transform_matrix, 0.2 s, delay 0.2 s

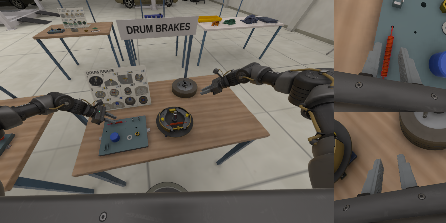R 711 -258 133, 28 64 -72, 91 -41 -1, 25. L 547 336 44, 11 -63 -77, -98 -18 0, 29. Base. Head -1 51. Camera 126 -2 644, 63 -1 -78, -2 -100 0
right matrix: 0.300 0.911 0.284 0.711 0.651 -0.413 0.637 -0.258 0.697 -0.006 -0.717 0.133; gripper: 0.025
left matrix: 0.134 -0.984 0.114 0.547 -0.755 -0.176 -0.632 0.336 0.642 -0.001 -0.767 0.044; gripper: 0.029
base: 0.000 0.000 0.000
head: -0.020 0.891

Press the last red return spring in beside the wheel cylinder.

left matrix: 0.138 -0.983 0.119 0.547 -0.754 -0.182 -0.631 0.334 0.642 -0.003 -0.767 0.017
